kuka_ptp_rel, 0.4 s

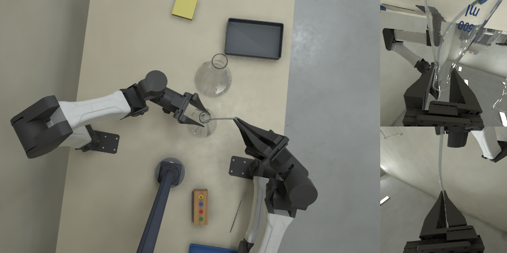R joints 0 -85 151 -4 35 22, 179 -152 319, 52 81 26, -84 54 -2, 4. L joints 51 -3 144 -38 36 -11, 190 -77 136, -28 -95 -13, 96 -28 1, 39. Camera 100 -47 984, 7 1 -100, 18 -98 0

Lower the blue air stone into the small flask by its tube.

R: PTP_REL {A1 -1.06, A2 -0.28, A3 0.00, A4 0.67, A5 -0.86, A6 -0.26}
R: GRIP(23.7)
L: GRIP(36.3)
